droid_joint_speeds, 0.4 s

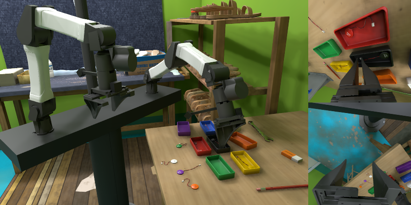R joints 21 9 97 73 90 20, 312 -186 163, 1 1 -100, -1 100 1, 75. L joints 19 65 43 48 90 55, 603 78 20, 38 -13 -92, -52 79 -33, 10. Camera 946 -594 449, -66 67 -34, 73 68 -5

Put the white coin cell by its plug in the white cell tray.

[0.00, 0.00, 0.00, 0.00, 0.00, 0.00, 0.00, 0.01, -0.09, -0.15, 0.30, 0.00, -0.19, 0.81]
